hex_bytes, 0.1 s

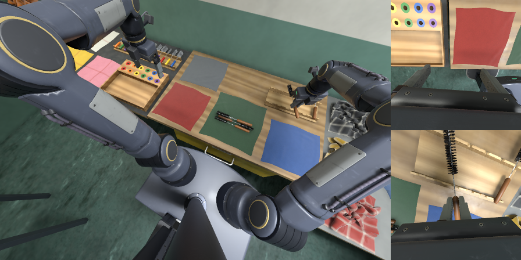R 500 560 383, 9 99 7, 100 -9 -1, 13. L -196 410 459, 0 100 0, 87 0 -50, 110. Base. Head 30 66. Camera 1464, 0 92 40, 100 0 0

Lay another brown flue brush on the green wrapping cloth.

7D071F7DF7DA82D73CE8A800800800800800800000800800800800800
